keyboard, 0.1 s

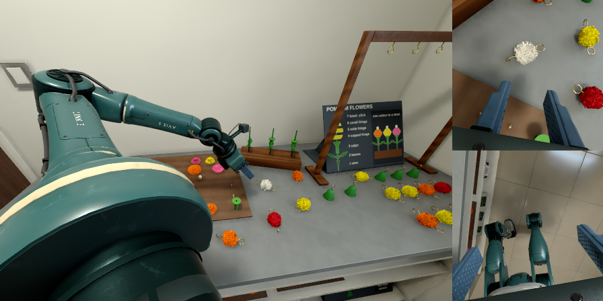R 380 123 -5, 0 100 0, 58 0 -82, 110. L 72 371 454, 55 81 20, 35 -1 -94, 39. Base. Head 55 32. Camera 497, 0 54 84, 100 0 0

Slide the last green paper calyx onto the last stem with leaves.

L> a10 f11 s16 e3
